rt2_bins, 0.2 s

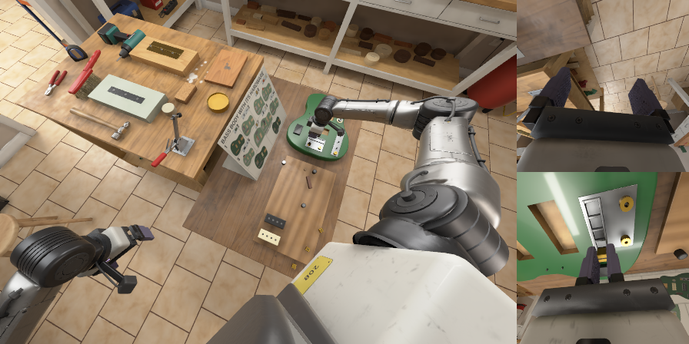R 374 -541 88, 0 0 -100, -43 90 0, 15. L 400 239 315, 0 0 -100, 0 100 0, 94. Base. Camera 201 -36 807, 26 -23 -94, -66 -75 0

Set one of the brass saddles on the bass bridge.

0 129 126 124 128 128 128 255 128 128 128 128 128 128 0 128 128 128
